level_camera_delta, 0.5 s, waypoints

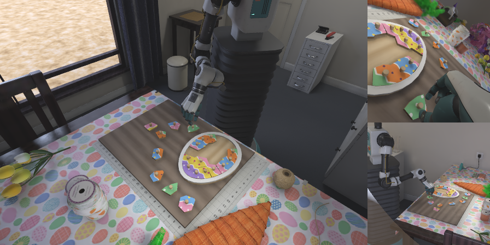R 47 657 732, 0 100 0, -57 0 -82, 11, tips 15 28 125, 15 65 125, 6 44 74, -10 40 66, -22 39 60. Base. Camera 723, 0 67 74, 100 0 0

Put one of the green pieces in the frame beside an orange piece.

R499509500t500500500i500500500m500500501r500500500l500500500 B500500500
